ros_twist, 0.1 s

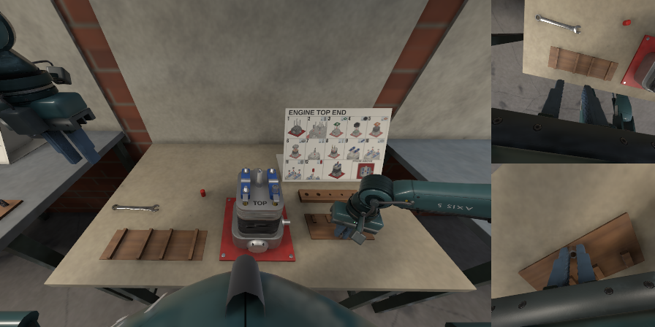R 355 -300 24, 1 -1 -100, 32 95 -1, 12. L 374 332 316, -1 0 -100, 0 -100 0, 29. Base. Head 0 41. Camera 113 0 526, 75 0 -66, 0 -100 0

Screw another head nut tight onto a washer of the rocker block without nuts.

right_twist: {linear: {x: 0.000, y: 0.000, z: 0.099}, angular: {x: -0.01, y: 0.01, z: 0.18}}
right_gripper: {position: 0.000}
left_twist: {linear: {x: 0.000, y: 0.000, z: 0.000}, angular: {x: 0.00, y: 0.00, z: 0.00}}
left_gripper: {position: 0.029}
cmd_vel: {linear: {x: 0.000, y: 0.000}, angular: {z: 0.00}}
head: {pan: 0.00, tilt: 0.00}
